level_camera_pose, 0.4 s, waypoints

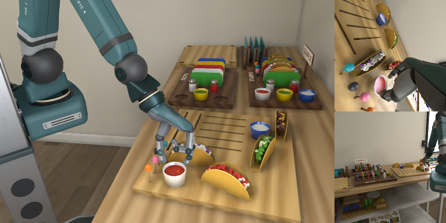R -6 416 543, -12 94 -32, 99 7 -14, 24, tips 15 19 124, 15 73 126, 7 43 74. Base. Camera 495, -3 46 89, 100 6 0
R499604386488594468599507486024t500500500i500500500m500500500 B500500500

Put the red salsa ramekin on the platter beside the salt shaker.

R498604385488594468599507486035t501490500i500511500
